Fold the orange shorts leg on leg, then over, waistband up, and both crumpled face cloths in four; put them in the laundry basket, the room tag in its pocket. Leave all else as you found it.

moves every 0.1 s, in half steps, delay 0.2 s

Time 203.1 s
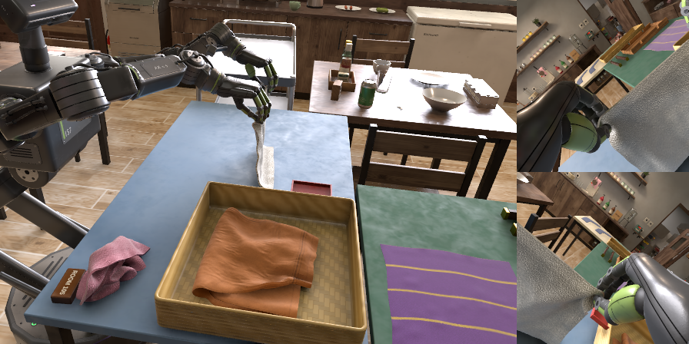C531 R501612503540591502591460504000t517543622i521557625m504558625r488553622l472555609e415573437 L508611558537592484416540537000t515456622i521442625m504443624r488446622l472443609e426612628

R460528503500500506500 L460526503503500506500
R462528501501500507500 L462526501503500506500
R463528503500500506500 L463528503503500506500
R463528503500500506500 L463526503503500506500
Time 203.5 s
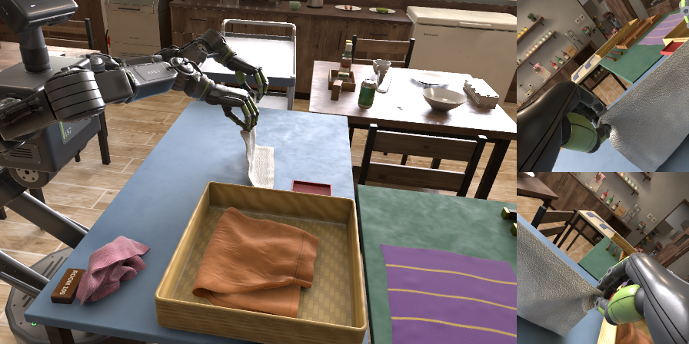C531 R493618504537593502593463504000t517543622i521557625m504558625r488553622l472555609e414573435 L500617559534593485415537537000t515456622i521442625m504443624r488446622l472443609e422615632

R463528503500500508500e499500496 L462526501504500507500
R462528501500500508500e497498497 L462528501504500507500
R462526501499500507500e499500496 L462526501504500507500
R462528501499500507500e500504497 L462528501501502507500
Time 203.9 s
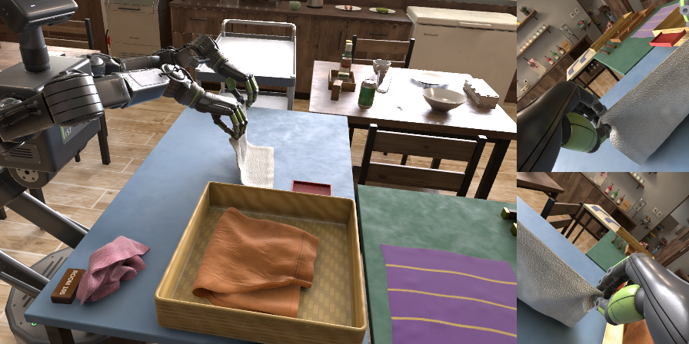C531 R486624504532595502595468504000t517543622i521557625m504558625r488553622l472555609e414574434 L492623560530595487413533537000t515456622i521442625m504443624r488446622l472443609e418616636

R466524503501500507500e500504497 L465524501503502506500
R469524503501500507500 L467522501503500506500
R476516501 L476514501
R483510500500500503500 L484510501501500504500
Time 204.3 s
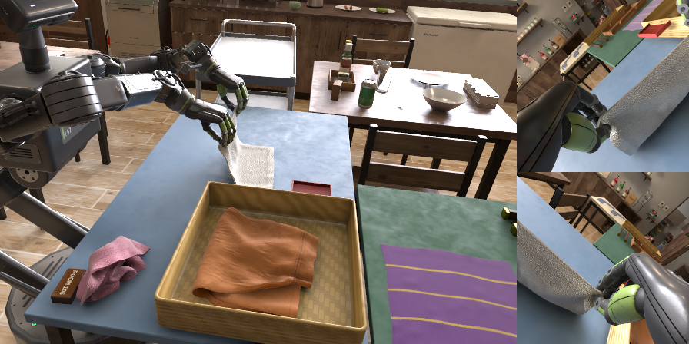C531 R478630505528596502596472504000t517543622i521557625m504558625r488553622l472555609e414574433 L485630560526596489412528539000t515457622i521442625m504443624r488446622l472443609e415617638

R492504500 L492502500
hold
hold
hold
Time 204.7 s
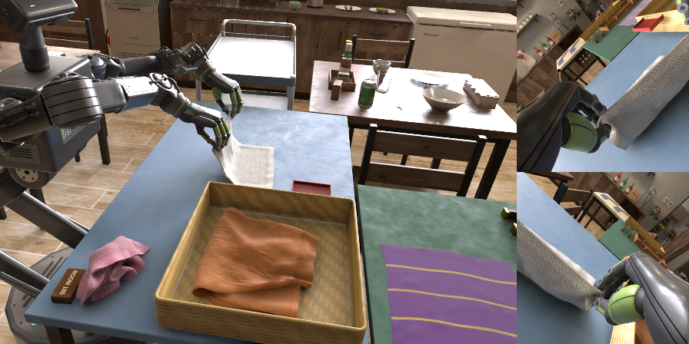C531 R475633505526597502597474504000t517543622i521557625m504558625r488553622l472555609e414575433 L482632561523597490411526539000t515457622i521442625m504443624r488446622l472443609e414617639

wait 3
R499496499
hold
hold
R497498500
hold
